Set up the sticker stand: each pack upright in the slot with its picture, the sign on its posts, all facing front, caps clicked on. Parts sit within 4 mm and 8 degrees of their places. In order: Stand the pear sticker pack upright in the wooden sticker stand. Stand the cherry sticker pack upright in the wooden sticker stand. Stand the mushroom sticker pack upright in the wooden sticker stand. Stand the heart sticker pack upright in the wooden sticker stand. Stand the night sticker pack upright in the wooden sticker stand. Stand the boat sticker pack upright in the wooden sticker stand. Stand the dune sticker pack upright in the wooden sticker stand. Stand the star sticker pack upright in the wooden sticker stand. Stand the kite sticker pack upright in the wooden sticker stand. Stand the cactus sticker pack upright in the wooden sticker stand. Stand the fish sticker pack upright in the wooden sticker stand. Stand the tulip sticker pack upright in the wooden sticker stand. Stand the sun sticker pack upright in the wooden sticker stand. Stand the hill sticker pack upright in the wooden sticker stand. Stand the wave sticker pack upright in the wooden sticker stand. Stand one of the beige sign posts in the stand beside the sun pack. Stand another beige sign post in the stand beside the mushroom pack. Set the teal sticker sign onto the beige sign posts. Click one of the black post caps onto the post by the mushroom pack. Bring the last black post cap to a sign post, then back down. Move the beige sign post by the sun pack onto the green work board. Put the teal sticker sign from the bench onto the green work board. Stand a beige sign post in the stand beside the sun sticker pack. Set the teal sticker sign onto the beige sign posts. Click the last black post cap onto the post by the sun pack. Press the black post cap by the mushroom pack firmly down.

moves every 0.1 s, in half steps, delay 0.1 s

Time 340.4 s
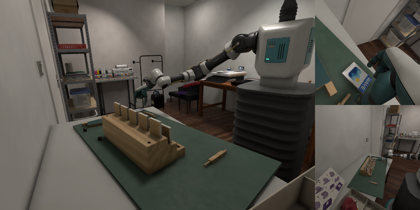C517 R466578530486599492425495565044t515507624i515587625m506544574r490540566l479539560e570532544

R505518538490536498500
R504522524494522499500
R504522509
R502514500
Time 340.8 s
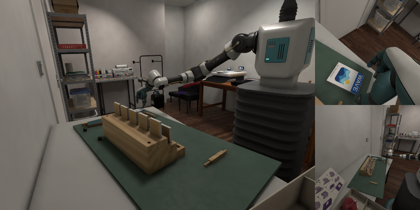C517 R466582534486598489434499575044t515507624i515587625m506544574r490540566l479539560e569534542

R502504499
R502498499500500500500
hold
hold
R502506499
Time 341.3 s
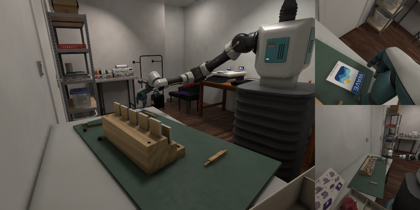C517 R466583534486598489434499575044t515507624i515587625m506544574r490540566l479539560e569535541

R502516499
R502526499
R500530498
R500528498
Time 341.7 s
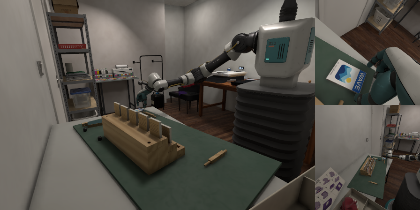C517 R466587534486598489434499575044t515507624i515587625m506544574r490540566l479539560e569538538

R501524496
R502514499
R502508499
hold
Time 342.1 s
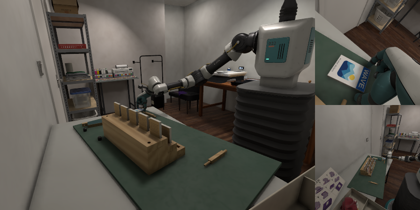C517 R466591534486598489434499575044t515507624i515587625m506544574r490540566l479539560e570540536

Rt500501500
hold
hold
Rt500511500i500495500
R502498500500500502500
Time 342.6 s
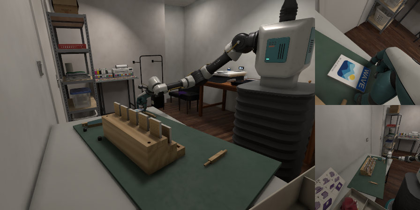C517 R466592534486598489434499575043t515507624i515585625m506544574r490540566l479539560e570540536

R504498501499500504500i500495500
Rt500504500i500495500
R502500500499500504500t500503500i500499500
Ri500496500l500500499
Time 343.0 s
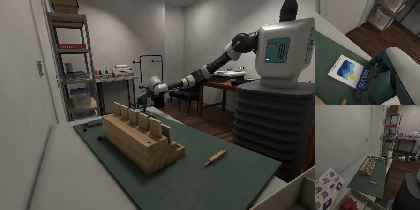C517 R466591534484598488434499575036t516512625i515581625m506544574r490540566l479539560e570540537

Rt500510499i501491499m500500497r500500497l501501498
Rt500515498i501486498l501500497
Rm500500497r500500497l501501497
Rt500518498i501487499m500500497r500500497
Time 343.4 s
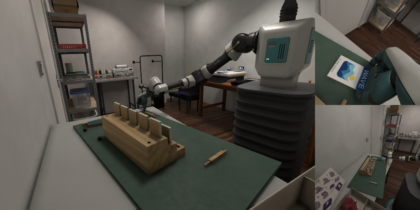C517 R466591534484598488434499575034t515512624i515578625m506544571r490540563l479539557e570540538

Rt500517498m500500497r500500497l501500498
R502496500m500500497r500500497l500500498
R502490500i501487498m500500497r500500497l500500498
R503478497502496500500
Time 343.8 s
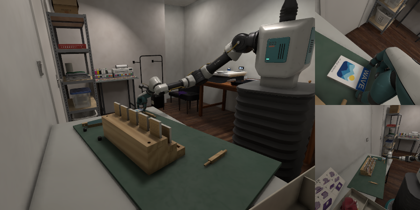C517 R465591534484598488434498575034t515513624i515579625m506544567r490540559l479540554e570539538

R503464486502492500500t501517498i501486498m500500497r500501497l500501498
R506456470506482501500
R507452450512470503500m500500497l500501498
R513454427517456504500
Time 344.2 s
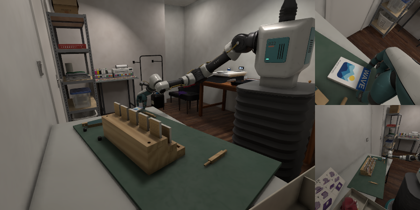C517 R466585529484598490426495567033t515513624i515579625m506544564r490541557l478541552e571537542

R519458404522444504500t502516498m500501498r499501499l500501499
R527466387524436504500
R534472377524434504500
R540476376523434506500t501516498r500502499
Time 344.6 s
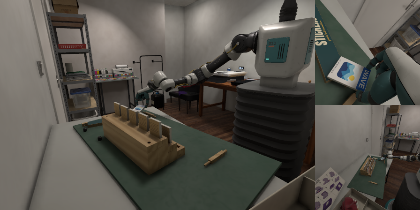C517 R471578510484599499406485532034t515513624i515579625m506545562r490542556l478542551e574539541

R543478375523434508500
R544478377522434510500
R545476380520434511500
R544476385521434514500
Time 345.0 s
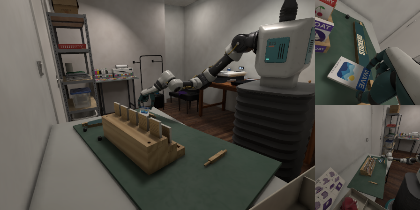C517 R479574486476597505404477486034t515513624i515579625m506545562r490543555l478542551e578549534

R541476389520434518500
R541476391522432520500
R541476395521434522500
R545476396521434524500
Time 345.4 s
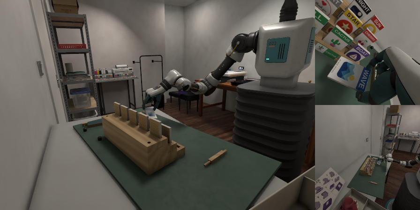C517 R486570466462592505423471444034t515513624i515579625m506545562r490543555l478542551e582557524

R547476397519436523500
R552476394516436525500
R557480391514438524500
R560478387514438524500
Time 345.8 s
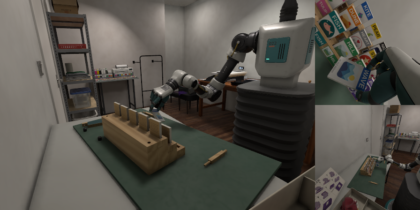C517 R497565442445583495463470412034t515513624i515579625m506545562r490543555l478542551e588564511

R560478385515438522500
R556476386516438525500
R554480388516438527500
R546482394515438529500
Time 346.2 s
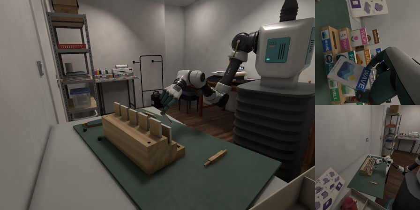C517 R506561423437576481500476403034t515513624i515579625m506545562r490543555l478542551e592567493

R538486400517438531500
R525490409516438535500
R513498417515438539500
R503506431513444538500
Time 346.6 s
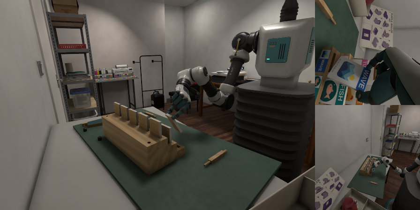C517 R511560402433562459547493412034t515513624i515579625m506545562r490543555l478542551e591565479

R500512444511452536500
R499516463508466527500
R500522475504478517500
R501522488502488509500
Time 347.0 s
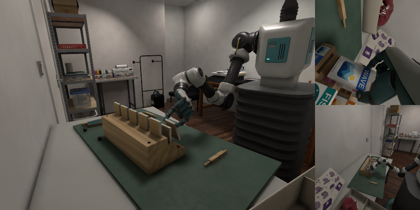C517 R510563395433553447565506424034t515513624i515579625m506545562r490543555l478542551e588563474

R501516496
R502508500
hold
hold
